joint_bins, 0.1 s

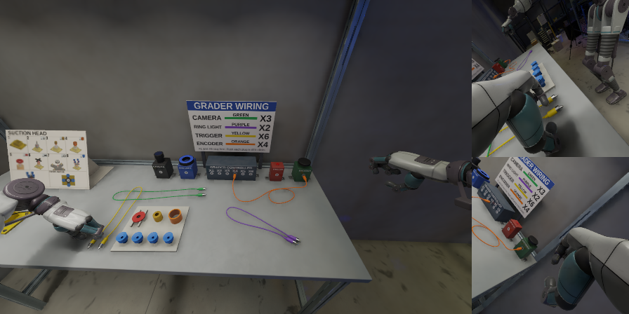R joints 115 97 -101 117 84 -26 -9, 628 -502 1101, 41 -1 -91, 81 46 36, 16, tips 24 32 133, 25 84 135, 8 54 92. L joints 15 73 -3 89 118 -87 -97, 479 563 895, -2 -14 -99, 3 99 -14, 24, tips 24 -27 133, 25 -88 135, 9 -54 93. Torso joints 504. Base. Camera 187 3 1491, 82 3 -57, 4 -100 0

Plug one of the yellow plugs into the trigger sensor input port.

128 128 128 128 128 128 128 36 128 128 128 128 128 128 128 128 128 129 127 127 127 127 128 128 52 128 128 128 128 128 128 128 128 128 128 128 128 128
